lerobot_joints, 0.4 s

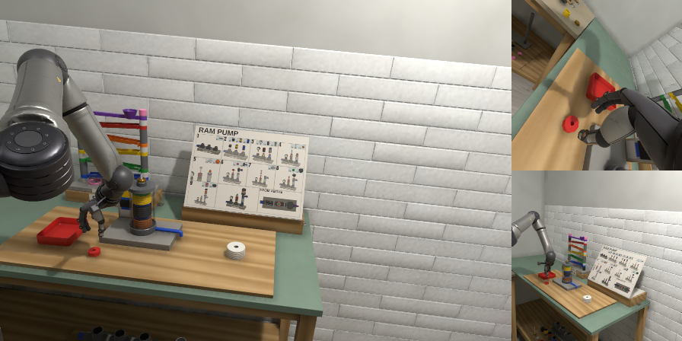R joints 119 -5 -29 121 -67 60 20, 400 -215 91, -1 0 -100, 74 67 0, 42, tips 12 12 104, 20 66 105, 6 67 106, -8 34 55. Torso joints 801. Base. Camera -521 -266 611, 85 -40 -34, -40 -91 9
{"j1.pos": 119.0, "j2.pos": -4.6, "j3.pos": -29.0, "j4.pos": 121.4, "j5.pos": -66.7, "j6.pos": 59.9, "j7.pos": 20.0, "grip.pos": 52, "thumb_x.pos": 12.4, "thumb_y.pos": 12.5, "thumb_z.pos": 104.4, "index_x.pos": 19.9, "index_y.pos": 66.3, "index_z.pos": 105.3, "middle_x.pos": 5.6, "middle_y.pos": 66.9, "middle_z.pos": 105.8, "ring_x.pos": -8.2, "ring_y.pos": 34.0, "ring_z.pos": 55.1, "t1.pos": 800.7, "forward.pos": 0.0, "left.pos": 0.0, "turn_left.pos": 0.0}

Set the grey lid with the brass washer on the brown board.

{"j1.pos": 136.0, "j2.pos": -8.4, "j3.pos": -37.4, "j4.pos": 125.4, "j5.pos": -79.2, "j6.pos": 58.2, "j7.pos": 40.5, "grip.pos": 48, "thumb_x.pos": 12.4, "thumb_y.pos": 13.7, "thumb_z.pos": 104.5, "index_x.pos": 19.9, "index_y.pos": 64.9, "index_z.pos": 105.3, "middle_x.pos": 5.6, "middle_y.pos": 64.9, "middle_z.pos": 104.7, "ring_x.pos": -8.2, "ring_y.pos": 33.3, "ring_z.pos": 55.0, "t1.pos": 800.4, "forward.pos": 0.0, "left.pos": 0.0, "turn_left.pos": 0.0}
